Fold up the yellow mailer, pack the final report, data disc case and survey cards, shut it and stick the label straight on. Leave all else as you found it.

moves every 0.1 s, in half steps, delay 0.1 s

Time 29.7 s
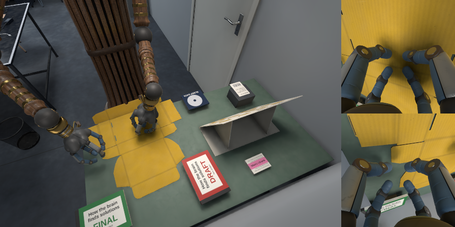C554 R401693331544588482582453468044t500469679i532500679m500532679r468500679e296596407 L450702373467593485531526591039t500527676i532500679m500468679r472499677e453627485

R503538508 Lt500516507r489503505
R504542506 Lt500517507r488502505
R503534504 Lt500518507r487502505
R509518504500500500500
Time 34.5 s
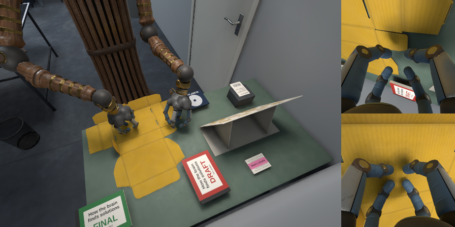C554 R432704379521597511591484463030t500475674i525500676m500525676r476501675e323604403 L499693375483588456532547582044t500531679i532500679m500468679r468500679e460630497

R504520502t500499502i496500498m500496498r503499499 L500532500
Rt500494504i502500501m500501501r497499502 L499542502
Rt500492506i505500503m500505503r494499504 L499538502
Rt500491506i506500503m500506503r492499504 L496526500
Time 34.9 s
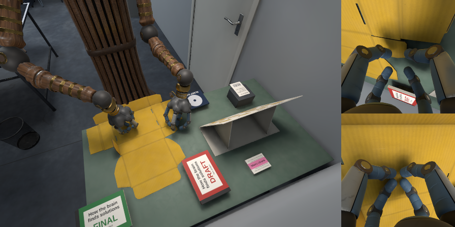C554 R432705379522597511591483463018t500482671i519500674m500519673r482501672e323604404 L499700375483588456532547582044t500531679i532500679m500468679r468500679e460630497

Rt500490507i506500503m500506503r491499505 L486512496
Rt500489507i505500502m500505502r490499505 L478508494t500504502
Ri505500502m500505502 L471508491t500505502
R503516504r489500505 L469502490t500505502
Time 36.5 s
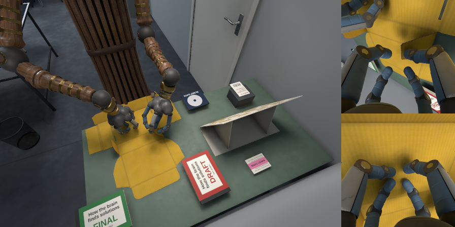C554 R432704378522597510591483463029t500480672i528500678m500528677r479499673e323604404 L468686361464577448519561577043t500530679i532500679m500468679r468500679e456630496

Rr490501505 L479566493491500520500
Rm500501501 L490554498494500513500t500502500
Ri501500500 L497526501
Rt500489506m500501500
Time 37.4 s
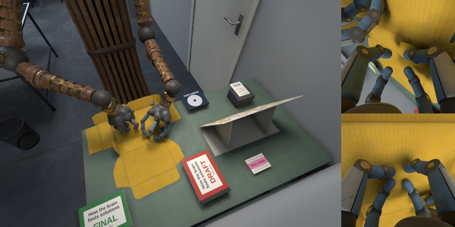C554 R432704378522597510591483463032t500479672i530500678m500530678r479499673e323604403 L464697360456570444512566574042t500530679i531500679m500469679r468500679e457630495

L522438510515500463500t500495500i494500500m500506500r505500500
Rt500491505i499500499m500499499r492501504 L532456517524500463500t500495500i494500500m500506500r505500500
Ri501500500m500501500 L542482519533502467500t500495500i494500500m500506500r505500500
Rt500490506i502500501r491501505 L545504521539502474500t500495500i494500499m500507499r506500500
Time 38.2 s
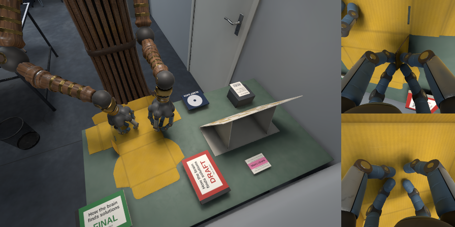C554 R432704378522597510591483463030t500479672i529500678m500529677r479499673e323604403 L478689367485596478534526591014t500518679i517500679m500484679r481500679e456626482

Rt500491505i501500500m500501500r492501504 Lt500500499i494500499m500506499r506500499
Rt500491506 Li499500499m500501499r507500499
Rt500490506i502500501m500502501r491501505 Lt500494497i491501495m500510494r509500495
Ri502500501m500502501 L497498507498500499500t500481490i476501484m500526483r525500483
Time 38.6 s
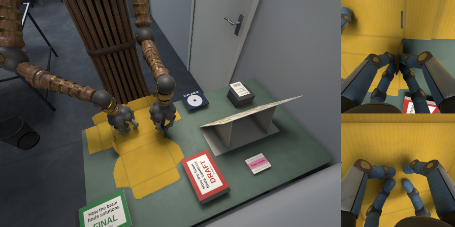C554 R432704378522597510591483463029t500479672i528500677m500528677r479499673e323604404 L479690368487598486534518592009t500515678i513500680m500487680r486500680e457624477

Ri502500501r490501505 L492494518495500497500t500472483i462500471m499539470r538500469
L487490532491498496500t500472480i459500466m499542465r540499466
Rm500501500 L481490546485496495500i460501466r539499467
Ri501500500 L474494556483496494500r538498468
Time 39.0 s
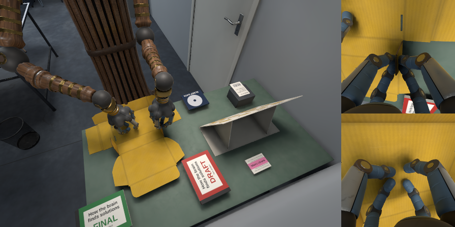C554 R432704378522597511591483463031t500479672i529500678m500529678r479499673e323604403 L478690371490598482534520592003t500511677i511499678m501489678r489501678e456627484

Rt500490506 L470500559483498494500
Rt500492505i499500499m500499499r492501504 L468510554483498494500
Rt500495504i496500498m500496498r495501503 L469518547484498497500
Rt500497504i493500498m500494498r498501502 L470530546486498498500i461503467m500541466r538495469
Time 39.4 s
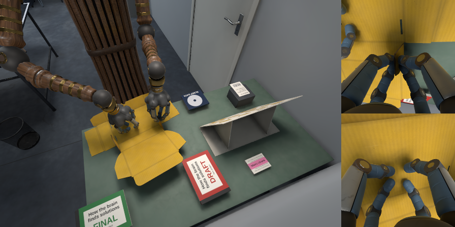C554 R432704379522597511591484463033t500477673i530500678m500530678r478499674e323604403 L474689382498595468532531589002t500511677i511498678m500489678r489503678e455632506

Rt500498503i492500497m500493497r500501501 L472542542487498499500i461502467r539497468
Ri495500498 L471548533490496502500
Rt500494504i500500499m500499500r497501502 L470550517495490506500
Rt500492505i504500502m500503502r494500504 L470544499497484512500
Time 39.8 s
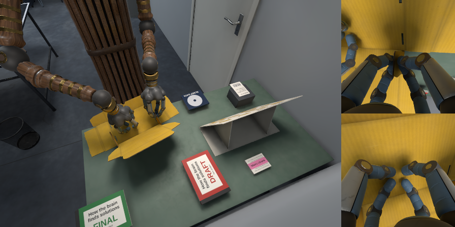C554 R432704379522597511591483463023t500480673i522500675m500523675r480500673e323604403 L469692389503590457530540586001t500509676i511497678m501489678r489503678e455633522

Rt500490505i505500502m500505502r492500504 L466534482500478515500
Rt500489506i505500502 L474526481500482513500r539496467
Rm500504501r491500505 L484532488
Ri503500501m500503501r490500505 L492538494
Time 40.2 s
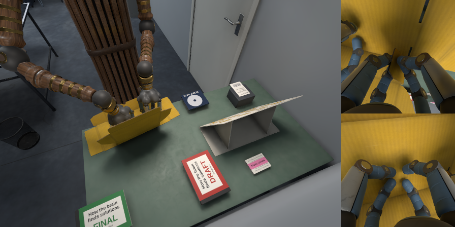C554 R432704378522597510591483463027t500480672i527500677m500527677r480500673e323604403 L464697388505590456515543589001t500509676i512496678m501489678r488506678e455633522

L497540496
Rt500489506i502500501 L499534497499502506500
Rt500488507m500501501
Rr490500506
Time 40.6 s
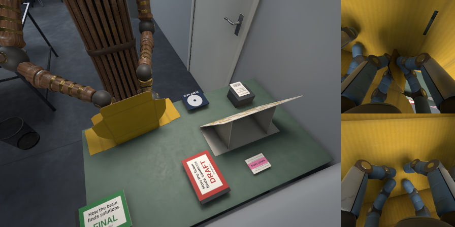C554 R433704378523597510591482463029t500481672i529500678m500529678r480500673e323604403 L462701387504590456514543589000t500508675i511495678m499490678r488506678e455633521

Lt500477484
hold
R498502508t500486507i502500501m500502500r488500506 L503524499
R495476515t500480507i509500501m500508500r482500506e481494498 L503526499
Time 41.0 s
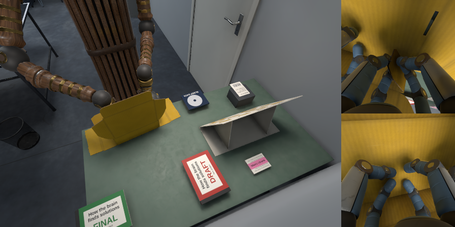C554 R432704378523597510591482463030t500480672i530500678m500530679r479500673e323604404 L462701387504590456513543589000t500507675i511495678m499489678r488506678e455633521

R491444520t500476505i515500500m500515500r477500504e468486494 L503528499
R489416524t500482501i516500500m500516500r482500501e457480493
R478408534495500496500t500490500i511500500e438484504
R462416553489500490500e415490526
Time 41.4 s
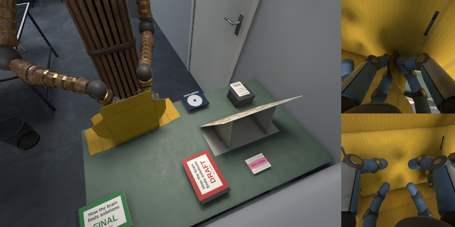C554 R430691383524597509591481463070t500454679i544500679m500544678r456500679e317602403 L462701387504590456513543589000t500507675i511495678m499489678r488506678e455633521

R451436563483500485500e398486534
R445458567480498482500r499500500e393484545
R444478569480498482500e394490561
R445500567478500481500
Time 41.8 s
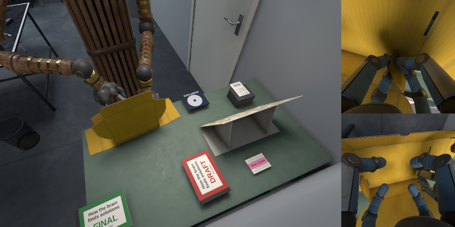C554 R419679396535594496588466467076t500452679i548500679m500548679r453500679e296599410 L462701387504590456513543589000t500507675i511494678m499489678r488506678e455633521

R451522563480500482500
R471542539487498490500
R493552510
R511528481495500497500
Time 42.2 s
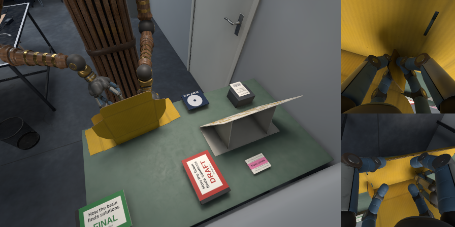C554 R411684406545588484584453473076t500452679i548500679m500548679r453500679e279599426 L462702387504590456513543589000t500507675i511494678m498489678r488506678e455633521

R521494465488500492500
R523480456481500489500
R525486452473500487500
R526500453467500485500
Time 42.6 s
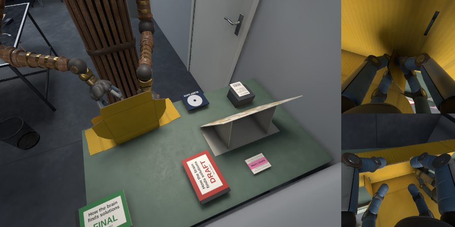C554 R415684398550583475581445478076t500452678i548500679m500548678r453500679e280601428 L462702387504590456513543589000t500507675i511494678m499489678r488506678e455633521

R526514455468500483500
R521528459474500486500
R518536466480500491500
R512536479485500493500
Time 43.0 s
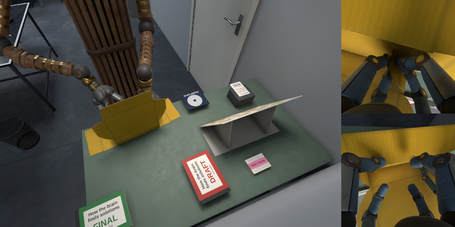C554 R420687388558571459575434491076t500452678i548500679m500548679r453500679e282607437 L462702387504590456513543589000t500507675i511494678m498489678r488506678e455633521

R510530489490500493500t500499502
R508510497499500497500t500494503
R509488504508500502500t500490505
R502474514516500503500t500489505
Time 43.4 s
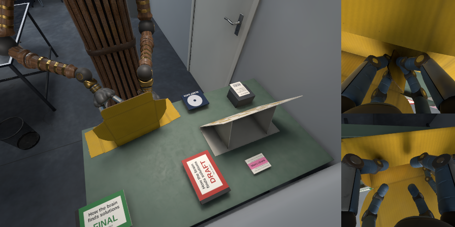C554 R420689386558569456574433493071t500458677i548500679m500548679r453500679e283611442 L463702386504590456513543589000t500507675i510494677m498489678r488506678e455633521

R492466527521498507500t500491503
R486468531523498508500t500494502
R487470532520498509500e489474466
R491454520512498508500t500499500e489478475
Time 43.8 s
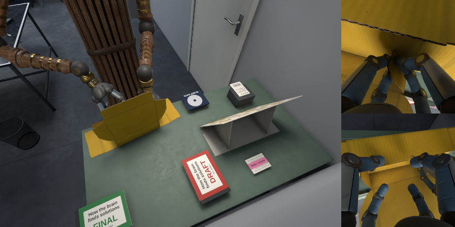C554 R418683392554577466578439484081t500448681i548500679m500548679r453500679e281605433 L463702386504590456513543589000t500507675i511494677m498489678r488506678e455633521

R493438510504496506500t500502499e487470467
R486450507502484514500t500503498e489452438
R472474507502470525500t500504498
R468496507500464529500t500503499
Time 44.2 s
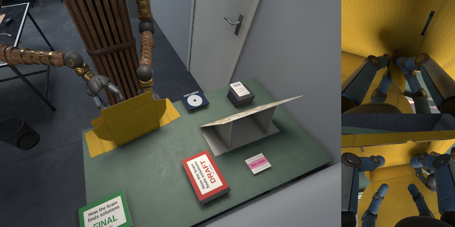C554 R415673395549583473584447489079t500449680i548500679m500548679r453500679e279598424 L463702386504590456513543589000t500507675i511494677m498489678r488506678e455633521

R468508507500464529500
R468514507502466529500t500501500
R467514509501466531500t500501500
R467514509501466531500
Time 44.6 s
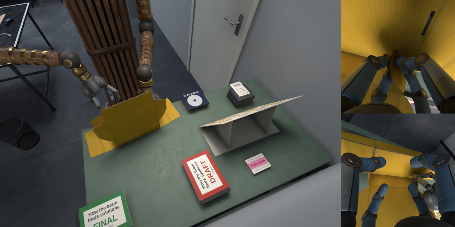C554 R407675396535592484593467513077t500452679i548500679m500548679r453500679e281583405 L463702386504590456513543589000t500507675i511494677m498489678r488506678e455633521

R468516507501466531500
R468516507501464531500
R469516510502464529500
R472514509501468527500
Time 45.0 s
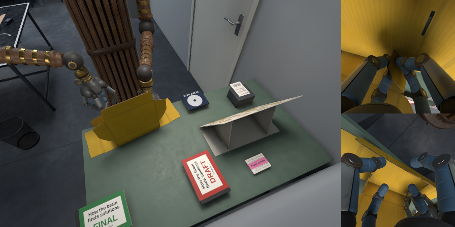C554 R399679398517598491592488538076t500452679i548500679m500548679r453500679e291571389 L463702386504590456513543589000t500507675i511494677m498489678r488506678e455633521

R472514507499472526500
R477510507501476522500
R484508506501482516500
R492504503500490509500
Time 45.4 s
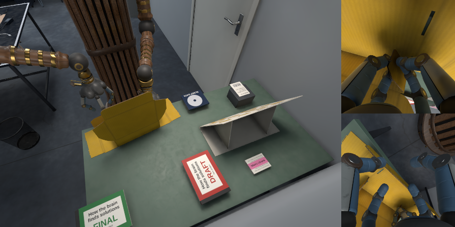C554 R392681399501600493583503556076t500452679i548500679m500548679r453500679e302564381 L463702386504590456513543589000t500507675i511494677m498489678r488506678e455633521

hold
hold
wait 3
R501502503
hold
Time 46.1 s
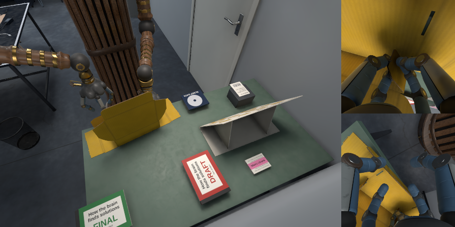C554 R392682400499600493581505558076t500452679i548500679m500548679r453500679e304563379 L463702386504590456513543589000t500507675i511494677m498489678r488506678e455633521

hold
hold
Re494514508
Re477534525
Re469550538
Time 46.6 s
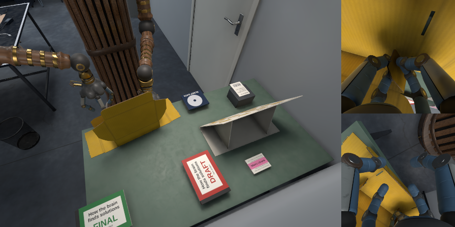C554 R391682400499600493581505558076t500452679i548500679m500548679r453500679e304564380 L463702386504590456513543589000t500507675i511494677m498489678r488506678e455633521

Re468556545
Re472556546
Re475556550
Re478556552
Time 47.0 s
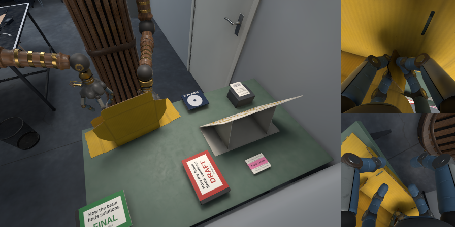C554 R391682400499600493581505558076t500452679i548500679m500548679r453500679e297575389 L463702386504590456513543589000t500507675i511494677m498489678r488506678e455633521

Re480556552
Re484554552
Re488552554
Re495536540
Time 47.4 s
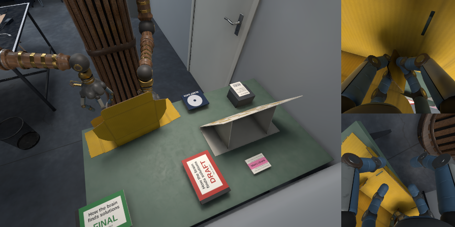C554 R391682400499600493581505558076t500452679i548500679m500548679r453500679e292587400 L463702386504590456513543589000t500507675i511494677m498489678r488506678e455634521

hold
hold
R499520497 L498524504
R497540492500498500500
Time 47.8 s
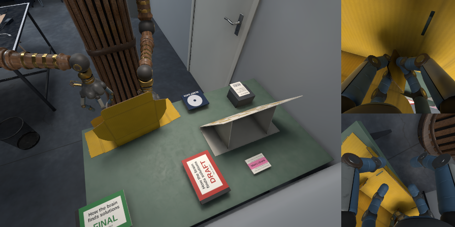C554 R391682400499600493581505558076t500452679i548500679m500548679r453500679e291591405 L463702386504590456513543589000t500507675i511494677m498489678r488506678e455633521

R496550489500494500500
R495550487500488500500
R496536476500464500500
R496518465500436500500
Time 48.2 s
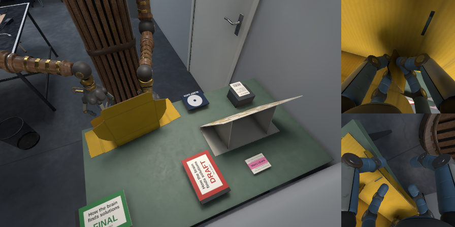C554 R390692397499600493578505562076t500452679i548500679m500548679r453500679e292592405 L463702386504590456513543589000t500507675i511494677m498489678r488506678e455633521

R496504461500412500500
R500500462500404500500
R522498466500438500500
R549498474501482498500t500499500
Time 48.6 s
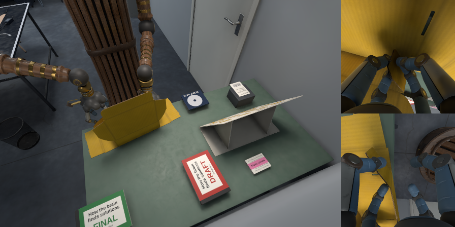C554 R390695389502600494529505595076t500453679i548500679m500548679r453500679e296577390 L463702386504590456513543589000t500507675i511494677m498489678r488506678e455633521

R563498492501508498500
R567498507501516498500
R569500517503510493500e535536510
R566502524506506487500
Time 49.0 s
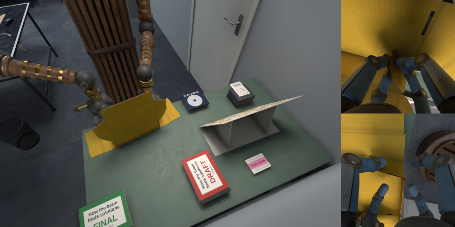C554 R402695387504600495527504596076t500452679i548500679m500548679r453500679e306579387 L463702386504590456513543589000t500507675i511494677m498489678r488506678e455633521

R562502529510520483500
R555500532513540482500
R547498533515558487500
R534496531514562493500
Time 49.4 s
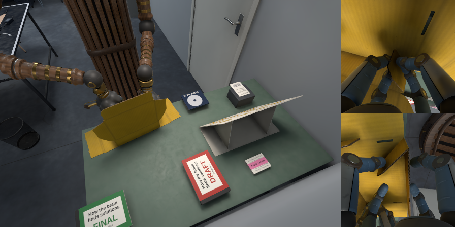C554 R415695393514599501542494590078t500451679i548500679m502548679r453500679e309588393 L463702386504590456513543589000t500507675i511494677m498489678r488506678e455633521

R516494514506532496500
R499490497498492499500t500502499m496499500
R487478485493468501500m496499500
R482462481490462502500m496498500
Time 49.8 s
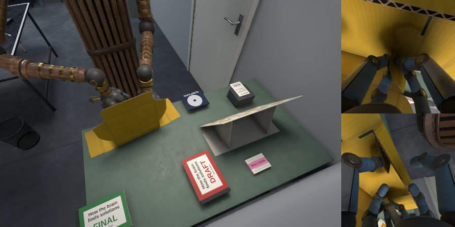C554 R419694396517598502561487578078t500451679i548500679m501549679r453500679e308594398 L463702386504590456513543589000t500507675i511494677m498489678r488506678e455633521

R477440478492472498500t500501500
R468426474494486495500m499499500
R449442458493492490500t500500501m502500500
R431468444491492487500
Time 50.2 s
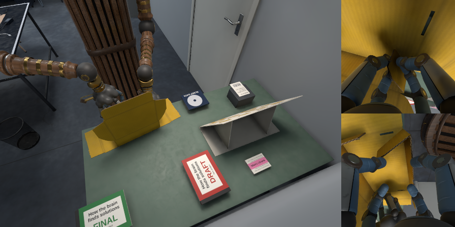C554 R414682391518598499543492590075t500453678i548500679m498547679r453500679e302583392 L463702386504590456513543589000t500507675i511494677m498489678r488506678e455633521

R420484434489492486500t500499500
R419488432490492484500
R421492432492492485500
R422498435490492484500
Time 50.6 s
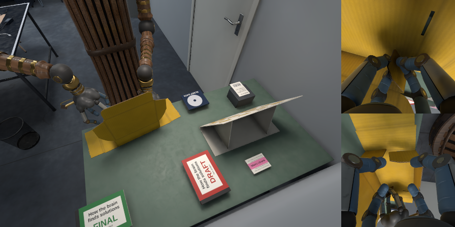C554 R399676377529595493537495593075t500452679i548500679m500547679r453500679e282572396 L463702386504590456513543589000t500507675i511494677m498489678r488506678e455633521

R427520439489492486500
R434542443491494487500
R446554455493494490500e480502519
R459556465494496493500e491510514
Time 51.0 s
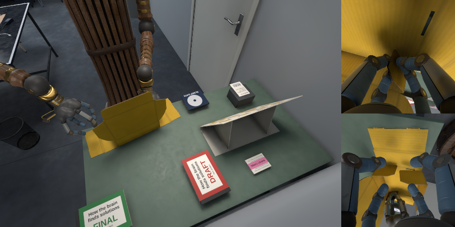C554 R383680363540591489531498595076t500452679i548500679m500547679r453500679e270565402 L463702386504590456513543589000t500507675i510494677m498489678r488506678e455633521

R472548476494498493500
R479534484495498496500
R488516492
R496504498
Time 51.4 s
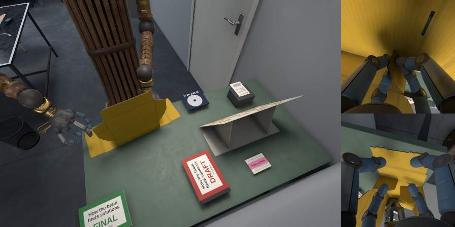C554 R376691357545588487528500596076t500452679i548500679m500547679r453500679e269567404 L463702386504590456513543589000t500507675i511494677m498489678r488506678e455633521

hold
hold
R504522502500502500500
R505542504
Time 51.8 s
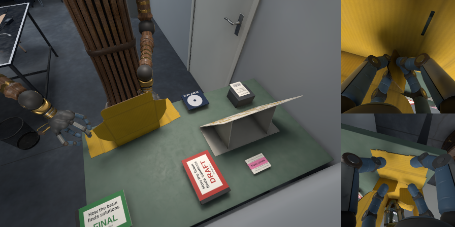C554 R375692356545588487528500596076t500452679i548500679m500547679r452500679e269567404 L463702386504590456513543589000t500507675i510494677m498489678r488506678e455633521

R505542504
R504530502
R509516504
R515506509
